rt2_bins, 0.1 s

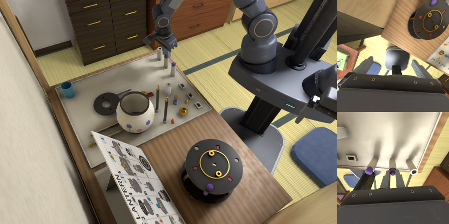R 190 -522 93, -20 6 -98, -26 -97 0, 14. L 430 117 339, 0 0 -100, 0 -100 0, 110. Base. Camera 954 -69 861, -51 -28 -81, -55 83 7

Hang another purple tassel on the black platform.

0 128 128 131 128 128 128 227 128 128 128 128 128 128 0 128 128 128
